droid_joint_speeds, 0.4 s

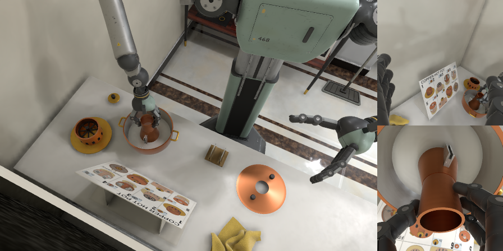R joints 20 98 -74 125 -21 -17 -11, 307 -427 163, 27 13 -95, -39 92 1, 50, tips 0 -34 145, 23 26 147, 0 33 147, -23 24 146. L joints 60 74 -51 135 -23 5 -172, 497 70 614, 43 -88 -18, -88 -46 13, 126, tips 0 76 145, 23 -74 147, 0 -74 147, -23 -74 147. Torso joints 935. Base. Camera 805 -170 1210, -45 -7 -89, -22 98 3

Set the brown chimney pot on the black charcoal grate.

[0.05, 0.12, 0.05, 0.14, -0.09, -0.10, 0.42, 0.73, 0.000, 0.000, 0.000, 0.000, 0.000, 0.000, 0.000, 0.000, 0.000, 0.000, 0.000, 0.000, 0.00, 0.00, 0.00, 0.00, 0.00, 0.00, 0.00, 0.00, 0.000, 0.000, 0.000, 0.000, 0.000, 0.000, 0.000, 0.000, 0.000, 0.000, 0.000, 0.000, 0.000, 0.000, 0.000, 0.000]
